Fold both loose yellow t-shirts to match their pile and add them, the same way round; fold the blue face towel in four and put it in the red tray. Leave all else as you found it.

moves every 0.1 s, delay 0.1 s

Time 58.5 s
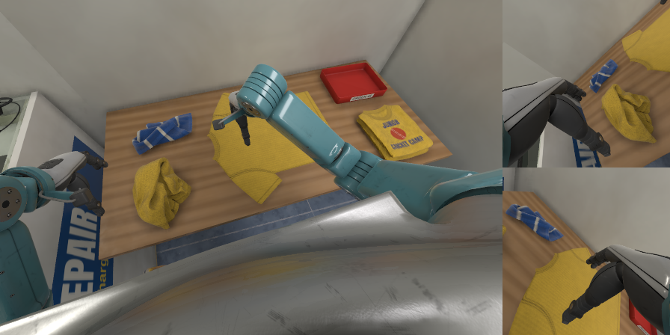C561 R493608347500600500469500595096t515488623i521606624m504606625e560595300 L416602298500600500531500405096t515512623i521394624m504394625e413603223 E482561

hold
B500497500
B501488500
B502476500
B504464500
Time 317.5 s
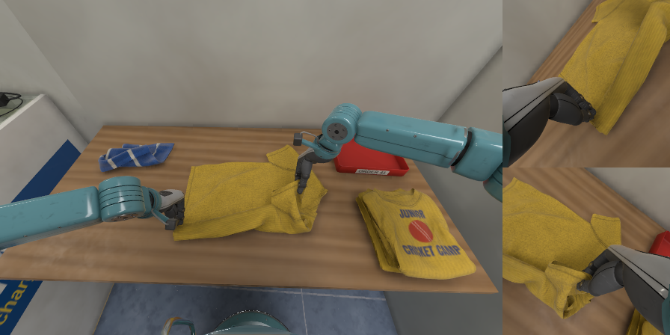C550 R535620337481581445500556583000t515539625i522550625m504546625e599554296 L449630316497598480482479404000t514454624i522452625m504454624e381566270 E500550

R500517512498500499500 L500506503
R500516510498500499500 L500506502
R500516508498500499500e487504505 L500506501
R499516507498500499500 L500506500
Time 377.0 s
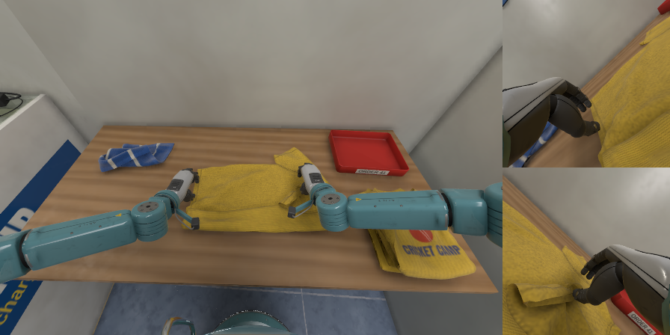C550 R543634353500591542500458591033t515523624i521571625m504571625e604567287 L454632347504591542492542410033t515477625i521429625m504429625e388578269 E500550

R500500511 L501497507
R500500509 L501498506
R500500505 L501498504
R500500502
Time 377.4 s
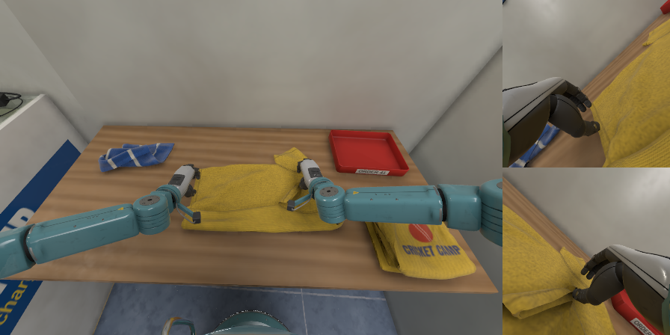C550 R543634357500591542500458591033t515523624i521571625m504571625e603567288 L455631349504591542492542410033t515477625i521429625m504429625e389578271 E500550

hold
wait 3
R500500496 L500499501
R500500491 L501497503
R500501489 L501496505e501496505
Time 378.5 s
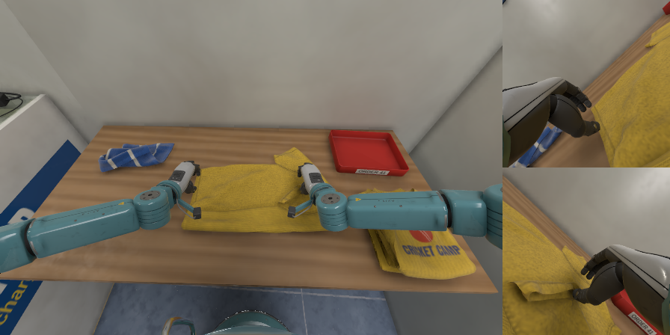C550 R543634350500591542500458591033t515523624i521571625m504571625e605568286 L455629351504591542492542410033t515477625i521429625m504429625e389576273 E500550

R500497492499500499500e502496501 L500497505497500500500
R500490499498500499500e503493502 L501498507494500501500
R500485503497500500500e504490502 L502499510491500501500
R501482506497500500500e504487503 L502500511489500501500
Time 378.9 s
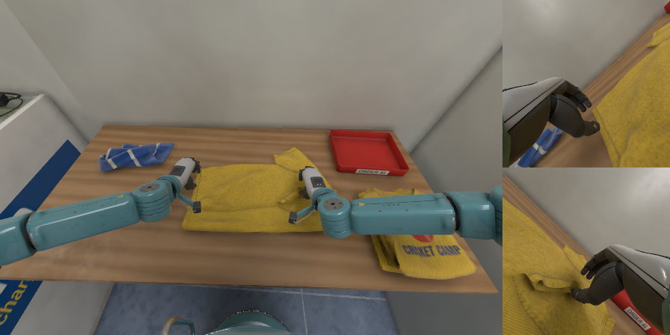C550 R543631348500591541500459591033t515523624i521571625m504571625e606565286 L455628353503593536491536407033t515477625i521429625m504429625e391574276 E500550

R501482508497500500500e503487504 L501499511490500501500
R500488510497500500500e501489505 L501499509492500501500
R499494510496500500500 L501500508493499500500
R499498512495500500500 L501501508494499500500
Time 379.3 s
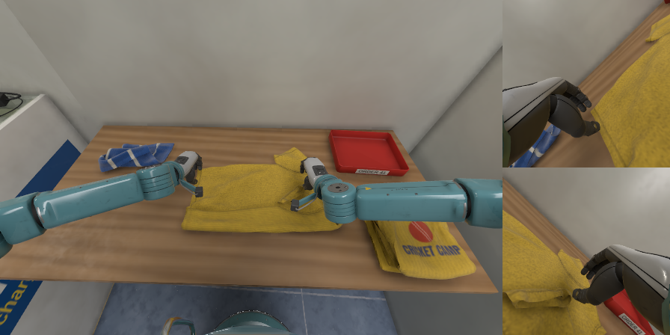C550 R543626350500593537500463593033t515523624i521571625m504571625e607561288 L456628357502597525491525404033t515477625i521429625m504429625e393571281 E500550

R500498513495500500500 L501500508496500501500
R500497514495500500500 L501501507496500501500
R500498515495500500500 L500501506496499500500
R499499517496500500500 L500502506496499500500
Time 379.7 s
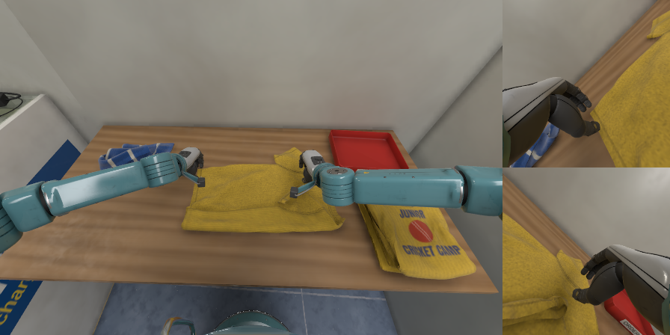C550 R543625355500595530500470595033t515523624i521571625m504571625e605558290 L456629360501598517492517402033t515477625i521429625m504429625e395569284 E500550

R499499517496500500500 L500502506496500500500
R500499517496500501500 L501502505496500500500
R500499518496500501500e492492508 L501502504496500500500
R500499518496500500500 L500502504497500501500
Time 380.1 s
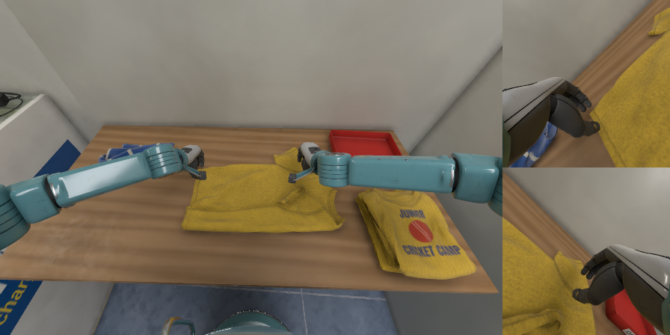C550 R543625363500597523500477597033t515523624i521571625m504571625e601555294 L456630362501599510492511401033t515477625i521429625m504429625e398568287 E500550

R499499517497500499500 L500502504497500501500
R499500515497500500500 L500502503497499500500
R500500513497500500500 L500501502498499500500
R500500509 L500501501499500500500
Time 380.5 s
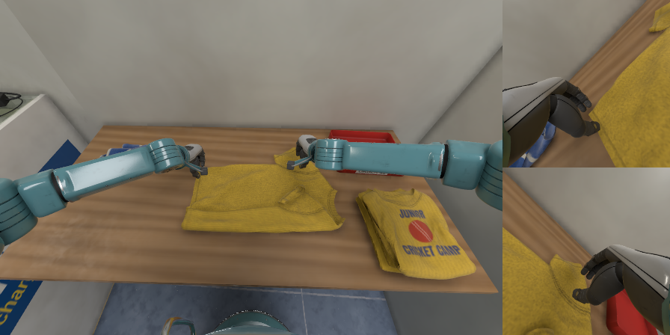C550 R542625370500598518500482598033t515523624i521571625m504571625e597554297 L456630363500600506493506400033t515477625i521429625m504429625e399568289 E500550

hold
hold
hold
R501501507499500500500t500502500i500498500m500498500 L500500501499500500500t500498499i500502500m500503500
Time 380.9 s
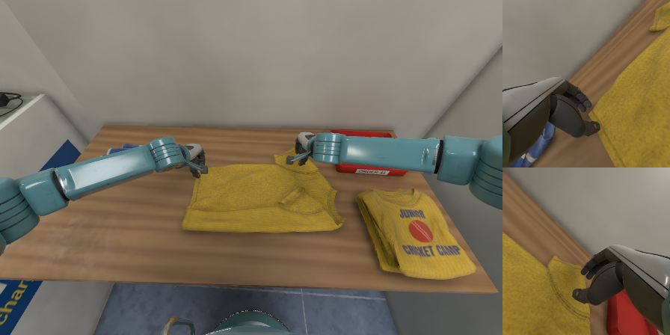C550 R542624372500599517500483599033t515523624i521571625m504571625e597554297 L456631363500600505493505400033t515477625i521429625m504429625e400568289 E500550

R501502515497500500500t500503499i500499500m500499500 Lt500495499i500501500m500501500
R500503520496500500500t500509498i500495499m500498499 L500501502499500500500t501491498i500504499m500502499
R499505521495500500500t500501500i500499500m500500501 L500503502498500500500t500499500i500500501m499500500
R500507522495500500500t500505499i500496499m500498500 L500503502t500497500i500503500m500502500
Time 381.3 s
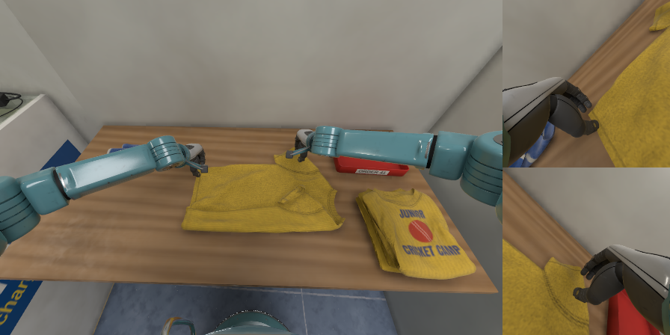C550 R543625376500599514500486599027t515527624i521569625m504570625e593553299 L456631364500600504493504400027t515473624i521431625m504431625e400568289 E500550

R500509522495500500500t500496501i500501501m500499501e475500510 L500503502498500500500t499504501i500500501m500501501
R500511520495500500500m500499500 L499504501
R500512518496500500500 L500504501499500500500i500499500
R500513514497500500500 L500504501499500501500
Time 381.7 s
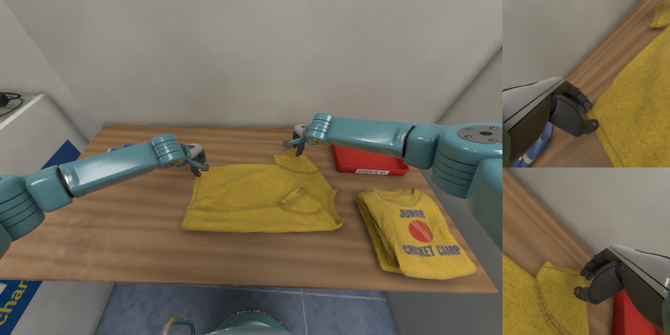C550 R543629385500600506500494600027t515527624i521568625m504569625e582554304 L456632364500600501493501400026t515473624i521432626m504432625e401568290 E500550

R500512511498500500500 L500504501
R500508507499500500500 L500503501499500500500
hold
hold
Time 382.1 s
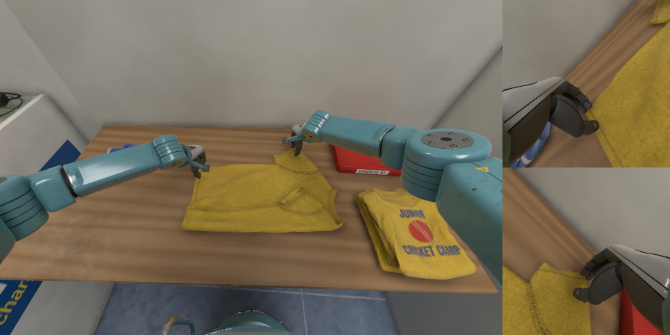C550 R542634390500600502500498600028t515525624i521568626m504569625e573558305 L456634365500600500492500400028t515475624i521432625m504432626e403568291 E500550

hold
R502503501 L500503500
R502507501 L499506500
R502509501499500500500 L500508500
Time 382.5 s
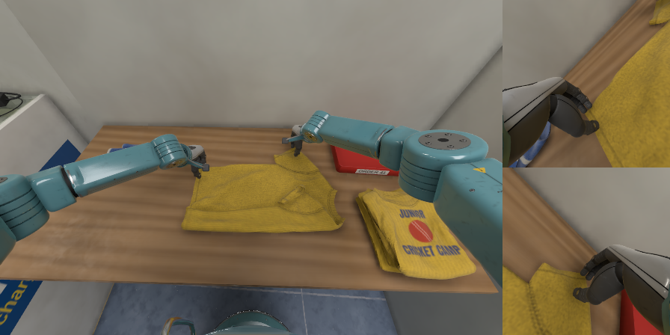C550 R543635390500600502500498600028t515525624i521568626m504569625e573559304 L456635365500600500492500400028t515475624i521432625m504432626e403569290 E500550

R501508501 L500509501
R502508501 L500509501
R502508500 L500507500
R501505500 L500504500
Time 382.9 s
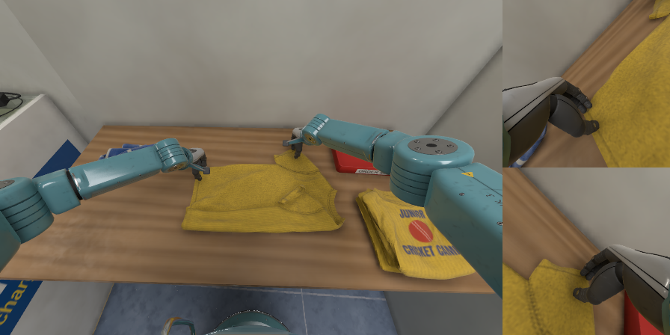C550 R544638390500600501500499600028t515525624i521568626m504569625e570561304 L456638365500600500492500400028t515475624i521432625m504432625e404570290 E500550

Lm500499500
hold
Lm500498500
Rt500503500i500496500m500497500 Lt500497500i500502500m500502500
R500502499t500505500i500494500m500495500 Lt500495500i500504500m500504500
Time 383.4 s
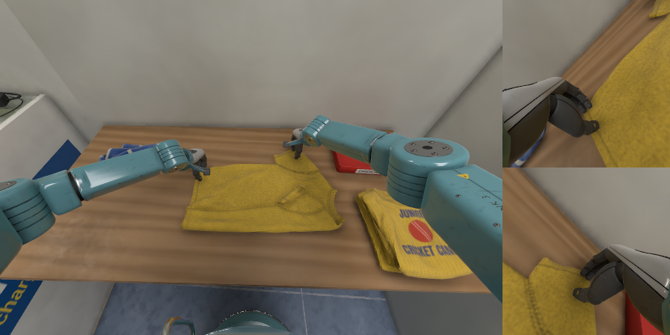C550 R544639391500600501500499600027t515525624i521568626m504568625e569562304 L456638365500600500493500400027t515475624i521432625m504433625e404570291 E500550

R500503497i500493500m500495500 Li500504500
R501503496t500504500i500493500m500495500 Lt500495500i500505500m500504500
R501503496t500504500i500493500m500495500 Lt500495500i500505500m500504500
R501503496t500504500i500493499m500495500 Li500505500m500504500
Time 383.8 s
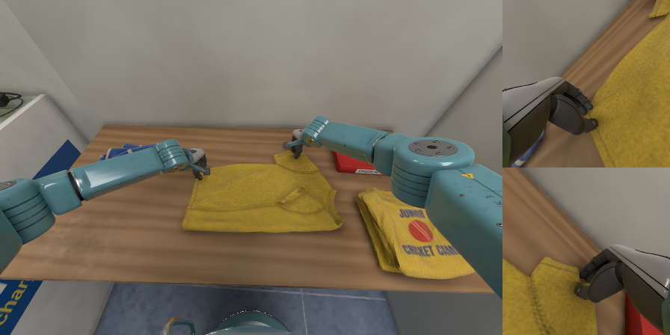C550 R544638390500600502500498600014t516531624i521559626m504562625e572561304 L456638365500600500493500400017t515469624i521438625m504438625e404570291 E500550

R500503495t500504500i500493499m500495500 Lt500495500i500505500m500504501
R500503495t500504500i500494500m500495500 Lt500495500i500505500m500504501
R501502496t500503500i500495500m500495500 Lt500495500i500505500m500505500
R501502496t500503500i500494499m500495500 Lt500495500i500506500m500505500
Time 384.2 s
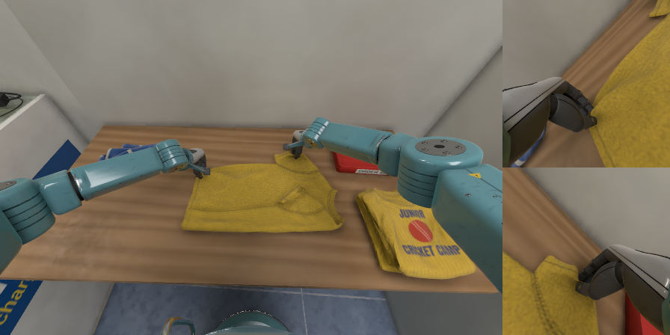C550 R544638388500600502500498600003t516536624i521553626m504555625e574561304 L456638365500600500492500400006t515465625i521443626m504443625e404570291 E500550

R501503496t500504500i500494498m500495500 Lt500494500i500506500m500505500
R500503497t500504500m500495500 Lt500494499i500506499m500505500
Rt500505500i500498500m500495500 Lt500492499i500507498m500505499
Rm500495500 Lt500496499m500506499
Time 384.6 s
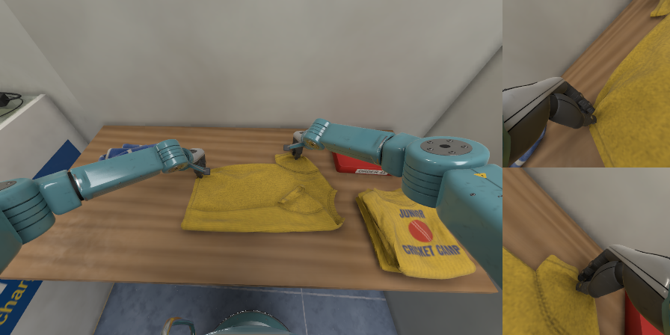C550 R544638387500600502500498600000t515537625i522551626m504550626e575560304 L456638365500600500492500400000t515463625i522447626m504448626e404570291 E500550

Rt501515495i498489496m500495497 Lt501490497i499506498m500503499
Rt503529487i497480490m501490494 Lt502476491i498515494m501507496
Rt505538480i497473486m501487492 Lt504464483i497523489m501511494
Lt505460479i497526487m501512493
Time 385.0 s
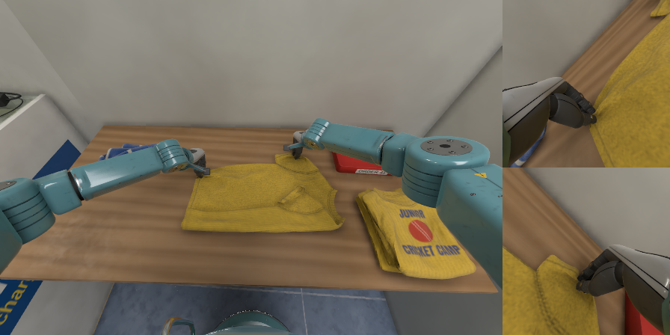C550 R544638387500600501500499600000t515539625i522550626m505549626e575560304 L456638365500600500493500400000t515462626i522448626m504450625e404570291 E500550

hold
R500502499
R500497499 L500501499501500500500i497526486m501511494
R501490498501500500500 L500499499
R501484498502500500500e514486501 L500497499501500500500t505460479
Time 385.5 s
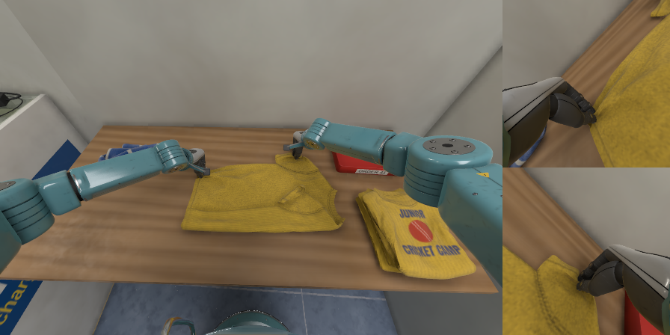C550 R544637386500600502500498600000t515539625i521550626m505549626e577559303 L456638365500600501493501400000t515461625i522448626m503455623e403570290 E500550

R500482496502500500500 L500495499502500500500e497495500
R500482495502500500500 L500494498502500500500i496527486
R500482494502500500500 L499493498502500500500
R500481491502500500500 L499495497502500500500
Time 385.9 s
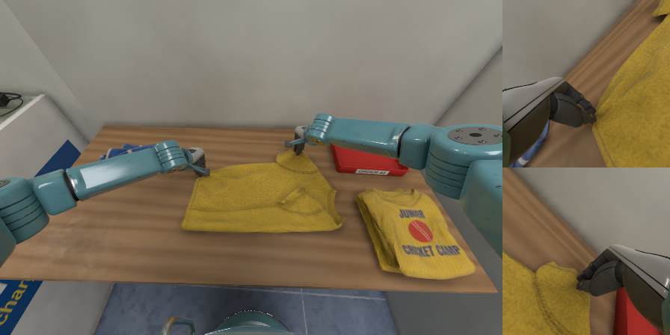C550 R544629385500600505500495600000t515539625i521550626m505549626e583554303 L456636364500600504492504400000t516460625i522448626m504457622e402569290 E500550

R500480489502500500500 L500495497502500500500
R500480486503500500500 L500495497502500500500
R500481483 L500495496502500500500
R500483482502500500500 L500496495503500500500
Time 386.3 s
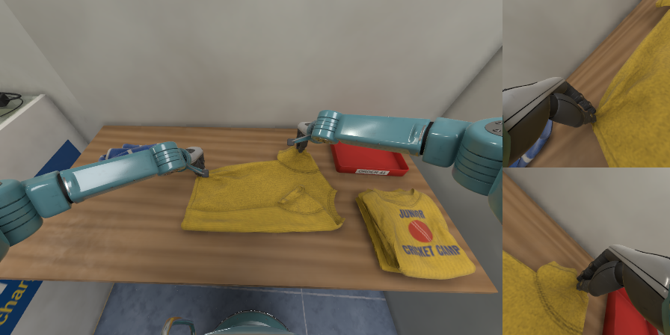C550 R544622380500600509500491600000t515539625i521550626m505549626e590550302 L456634363500600506493506400000t516460625i522448626m504457622e400569289 E500550

R500486481502500500500 L500497495
R500489478502500500500 L500497494502500499500
R500490476e516493492 L500497494502500499500
R500492474501500501500e515493492 L500498493503500500500
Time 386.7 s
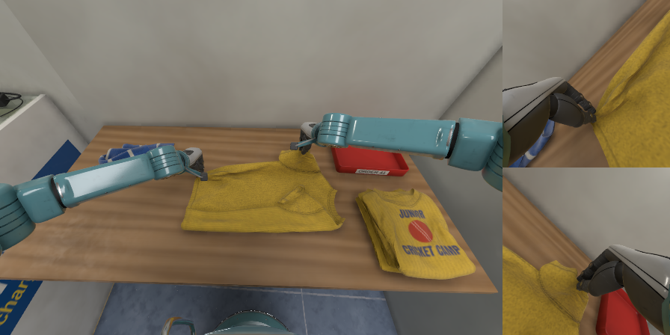C550 R544616371500599512500488599000t515539625i521550626m505549625e597547298 L456632361501600510493510401000t516460625i522448626m504457622e398569287 E500550

R500493473501500500500 L500498493
R500496473501500500500 L500499492502500500500
R500498474501500500500 L500500492502500500500
R500502474501500500500 L500501492502500500500
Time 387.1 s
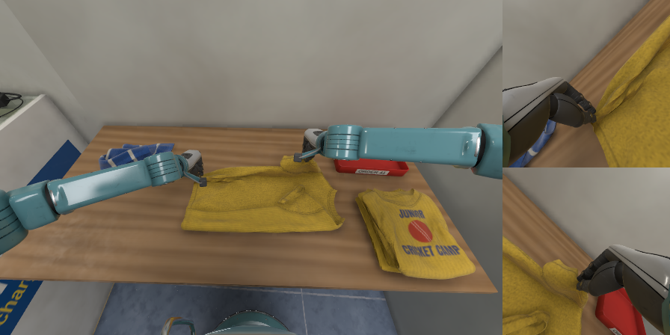C550 R544613359500599514500486599000t515539625i521550626m505549625e605546294 L456632358501599514493514401000t516460625i522448626m504457622e396570284 E500550

R500505474501500500500 L500501493
R500509474501500500500 L500501493501500500500
R499511475501500500500e506506494 L500502493502500500500
R500512477501500500500e504506495 L500502492
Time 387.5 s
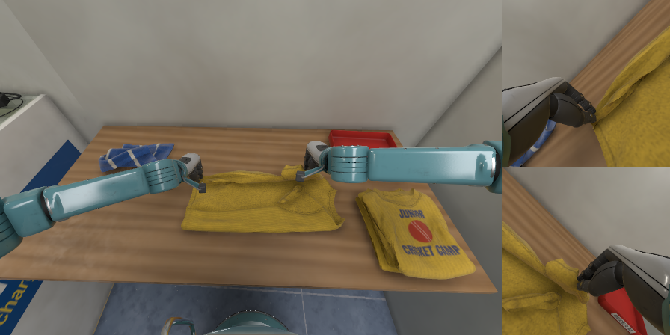C550 R544616349500599516500484599000t515539625i521550626m505548625e608548291 L456632355501599516493516402000t516460625i522448626m504457622e395571283 E500550

R500512479501500500500e504508495 L500502493501500500500
R500513481e502509496 L500503494
R500514483 L500503494
R500514486 L500503494
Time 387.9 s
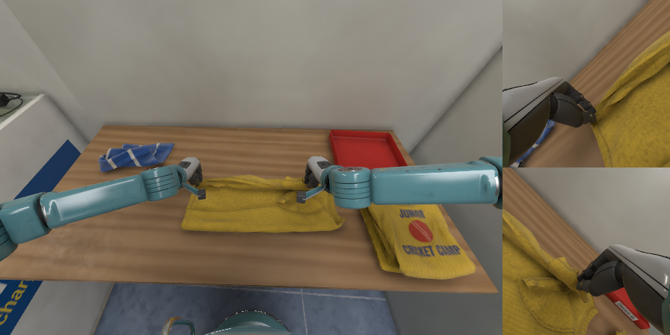C550 R544622340500599517500483599000t515539625i521550626m505548625e610552288 L456633352501599517493517402000t516460625i522448626m504457622e393572280 E500550

R500516487 L500503495
R500517488 L500504496
R500517489 L500504496
R500516491 L500504496
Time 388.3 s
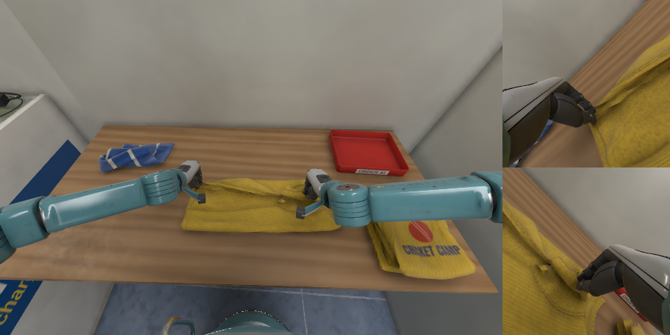C550 R544628335500599517500483599000t515539625i521550626m505548625e610557287 L456634350501599517493517402000t516460625i522448626m504457622e393573279 E500550

R500514493 L500503496
R500509496 L500502498
hold
hold
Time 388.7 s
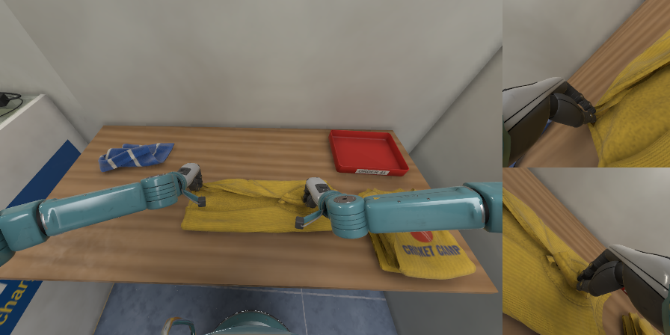C550 R544632333500599517500483599000t515539625i521550626m505548625e610559286 L456635349501599517493517402000t516460625i522448626m504457622e393574279 E500550

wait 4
R500500499 L500500499
R500500498t504527487i498483492m500494495 L500500497t503471486i497519491m501499499
R500500496t501505496i500502498m499510499 L499500496t501495496i499499498m500486502
R500500496t500486500i500518500m499523502 L499500496t500515499i499484500m499476503
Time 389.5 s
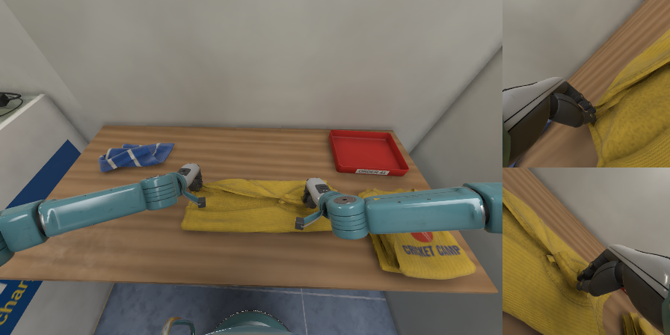C550 R544632332500599517500483599000t515540624i521552626m505551625e610559286 L456635348501599517493517402000t515460625i522447626m504453622e392574278 E500550

R500500496t500481500i500520499m500519500e499498501 L500500497t500519500i499482500m500475503
R500501497t501481501i499519500m500514500 L500500497t500519501i499483500m501484502
R500500497t500492500i500508500m500504499 L500500496t500508500i500493499
R500500497i500501500 L500501496m500499500
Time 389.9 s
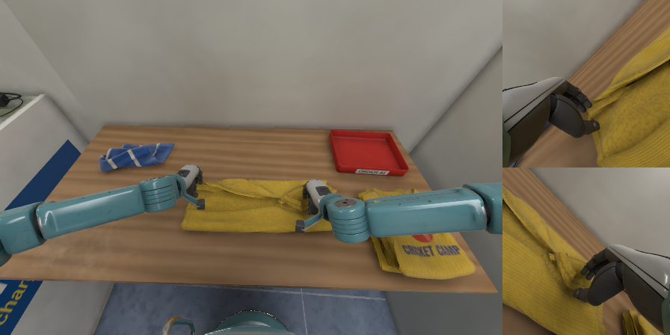C550 R544633330500599517500483599035t515522624i521572625m504571625e610559286 L456635347501599517493517402034t515478624i521428625m504429625e392574278 E500550

R500500497t500501500 L500500497i500501500
R500500497 L500500497t500499500
R500500496 L500500497
R500500496 L499500497
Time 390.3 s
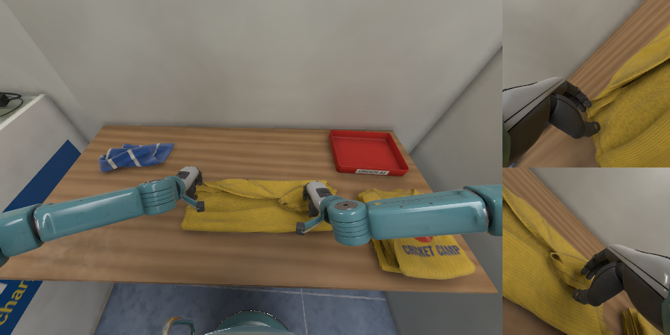C550 R544633329500599517500483599033t515523624i521571625m504571625e610559285 L456635345501599517493517402033t516477624i521429625m504429625e391574277 E500550

L499500498
L500500499
hold
hold
R500489501497500500500 L500489501497500500500
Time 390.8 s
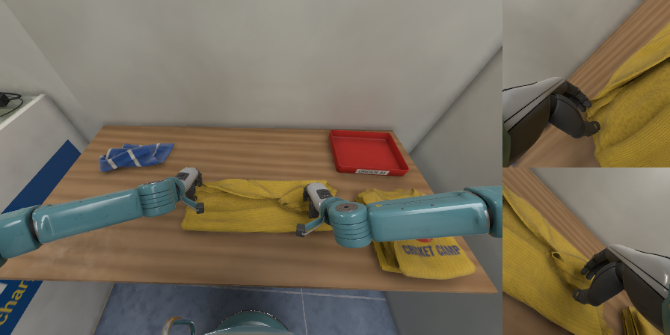C550 R544633328500599517500483599033t515523624i521571625m504571625e610560285 L456635345501599517493517402033t516477624i521429625m504429625e391574277 E500550

R500478502493500500500 L501479502493500500500e498484511
R500476502490500500500 L501477502490500501500
R500482503487500500500 L501483502487500501500
R499491509485500499500 L500489506485500501500
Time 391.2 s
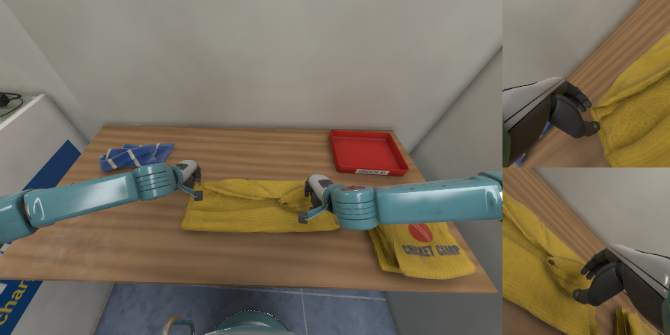C550 R544624329500600503500497600033t515523624i521571625m504571625e612552287 L456627345500600504493504400033t516477624i521429625m504429625e391568282 E500550

R498497516484500500500e490483514 L500495511484500501500
R496500523483500500500 L500498515483500501500
R496499528484500500500 L500499518484500501500
R495499529486500500500 L500499519486500501500
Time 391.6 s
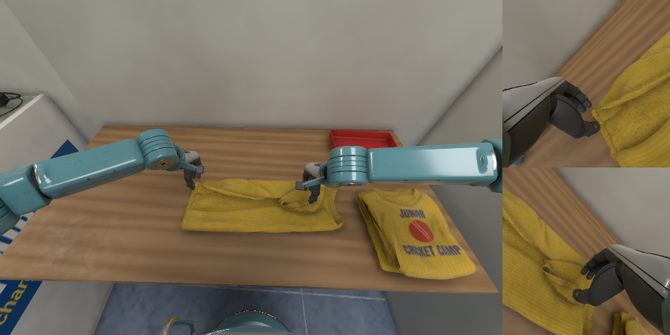C550 R542623337500598480500520598033t515523624i521571625m504571625e606546293 L456625350498598480493480402033t516477624i521429625m504429625e397563290 E500550

R495500527488500500500 L499499517489500501500
R497500517493500500500 L500499511494500500500
L500500504498500500500
hold
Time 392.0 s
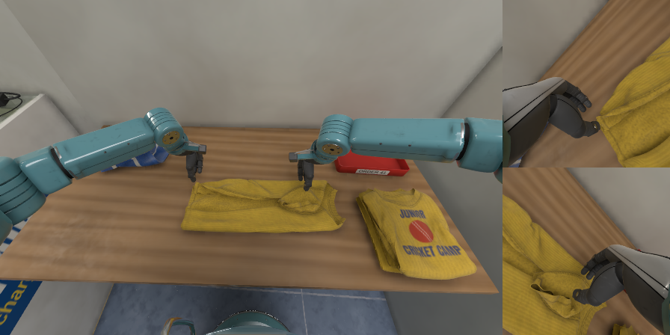C550 R541623344500595469500531595033t515523624i521571625m504571625e600545297 L456625354498595469493469405033t516477624i521429625m504429625e403562294 E500550

L500500499
hold
hold
R500506499 L499505500
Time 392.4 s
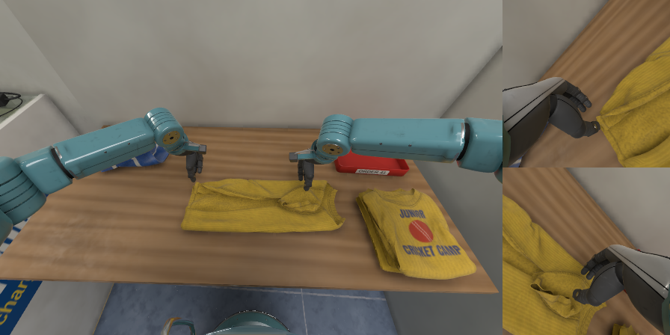C550 R541623344500595469500531595033t515523624i521571625m504571625e600545297 L456625354498595470493469405033t516477624i521429625m504429625e403562294 E500550

R500512497 L499511500
R500514495 L499514500
R500513494 L499513500
R500511492 L500511500
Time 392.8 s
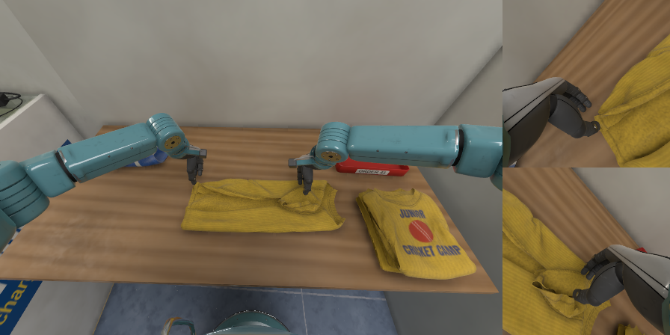C550 R541627342500595469500531595033t515523624i521571625m504571625e600548297 L455630354498595469493469405033t516477624i521429625m504429625e404564293 E500550

R500508490 L500508499
R500505487e504500497 L500506494e497499498
R500503484e505498497 L499504488
R499502482 L500502485
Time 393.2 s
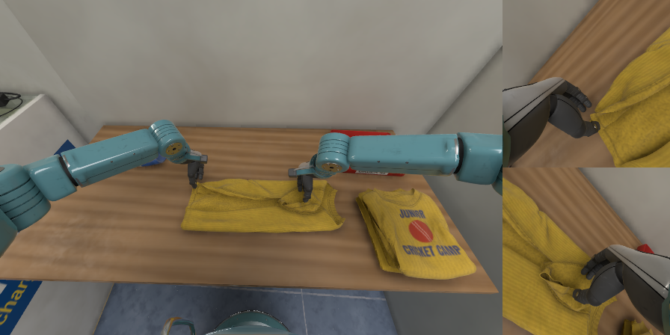C550 R541631337500595469500531595033t515523624i521571625m504571625e601549296 L455633352498595470493470405033t516477624i521429625m504429625e403565292 E500550

R500502481 L500502483
R500501480 L500501483
R500500480 L500500482
R500500480 L500500482
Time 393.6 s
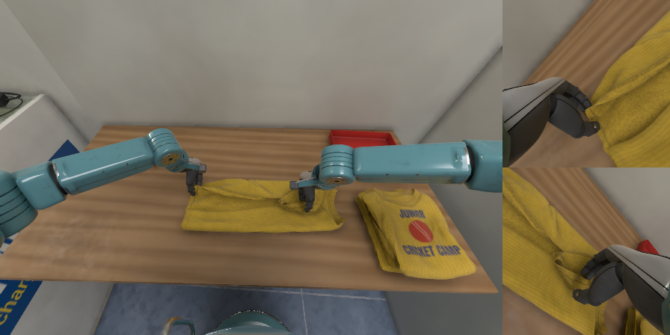C550 R541631328500595469500531595033t515523624i521571625m504571625e604550294 L455633344498595470493470405033t516477624i521429625m504429625e399566289 E500550

R500501481 L500501482499500500500
R500501480 L500501482
R500500480 L500500483
R500500480e505499496 L500500483
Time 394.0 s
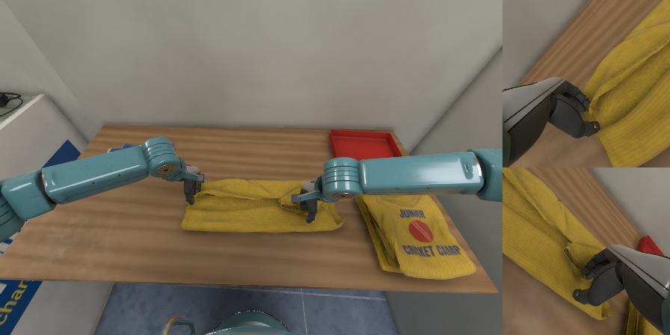C550 R541631320500595469500531595033t515523624i521571625m504571625e607551291 L455634337498595469493469405033t516477624i521429625m504429625e395566286 E500550

R500500480 L500501483
R500500483 L499501484
R500499485 L500499486
R500496488 L500496488
